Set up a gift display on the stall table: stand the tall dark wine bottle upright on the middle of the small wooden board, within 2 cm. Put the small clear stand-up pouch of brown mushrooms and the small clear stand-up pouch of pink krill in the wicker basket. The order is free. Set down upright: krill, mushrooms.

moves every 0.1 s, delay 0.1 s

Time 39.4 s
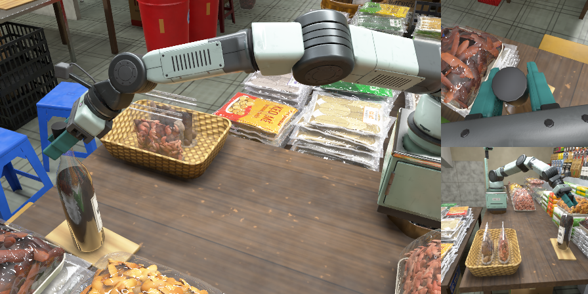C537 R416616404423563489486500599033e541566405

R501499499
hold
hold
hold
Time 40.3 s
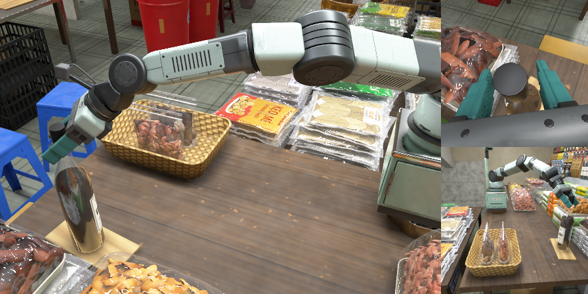C537 R416616404423563489486500599061e541565405

hold
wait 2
R505497501
R511493502500500500507
R521484503
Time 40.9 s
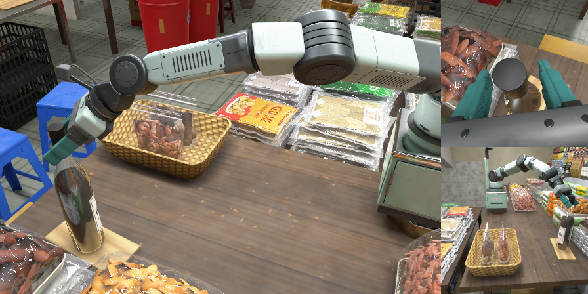C537 R417616404423563489486500599061e542564405

R530477505500500500518
R537470505
R539468505500500499513
R536467506
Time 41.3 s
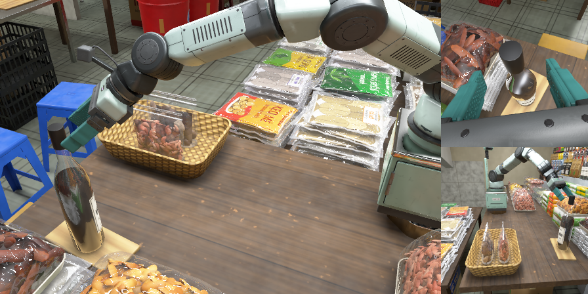C537 R429607406423562489486500599079e552545404

R531469505500500499504
R521478504
R512486502
R505494502
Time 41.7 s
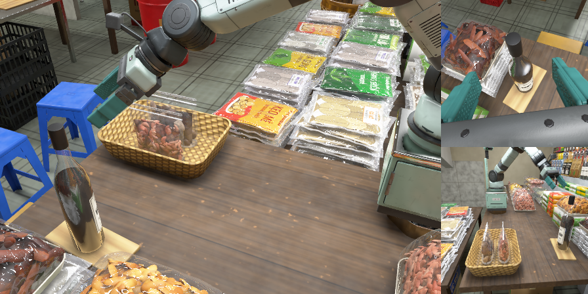C537 R442594408423563489486500599094e564531405

R502498501
hold
hold
hold
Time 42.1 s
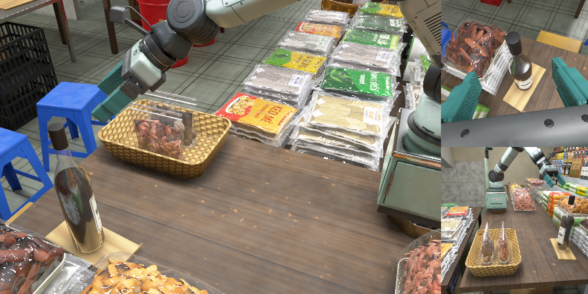C537 R444593408423563489486500599094e565529405

hold
hold
hold
hold
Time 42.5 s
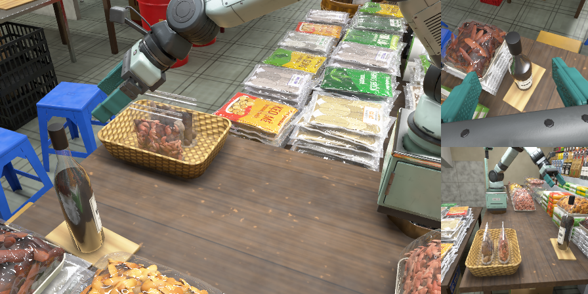C537 R443593408423563489486500599094e565529405

hold
hold
hold
hold
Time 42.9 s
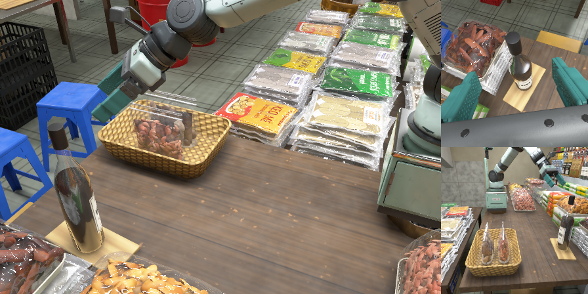C537 R443593408423563489486500599094e565529405

done
